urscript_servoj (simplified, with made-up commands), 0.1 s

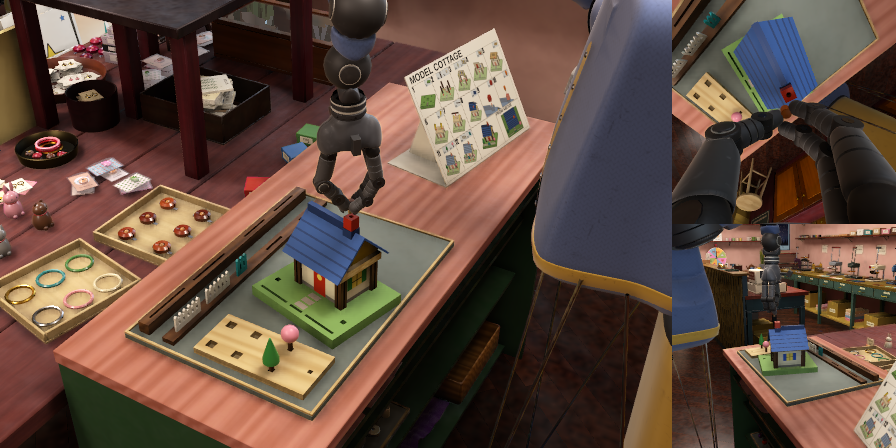R joints 113 11 -108 128 -67 11 -9, 499 68 267, -2 -3 -100, -82 -57 3, 0, tips 0 -12 176, 15 15 178, -15 3 175. Torso joints 831. Camera 95 1303 1107, 27 -78 -57, -94 -33 0
servoj([1.9636, 0.1877, -1.8842, 2.2275, -1.1779, 0.1951, -0.1643])
rq_move(255)
set_thumb([0.000, -0.012, 0.176])
set_index([0.015, 0.015, 0.178])
set_middle([-0.015, 0.003, 0.175])
set_torso([0.831])

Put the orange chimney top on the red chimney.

servoj([1.9612, 0.2015, -1.8951, 2.2345, -1.1883, 0.1998, -0.1739])
set_thumb([0.000, -0.003, 0.172])
set_index([0.015, 0.003, 0.174])
set_middle([-0.015, 0.002, 0.174])
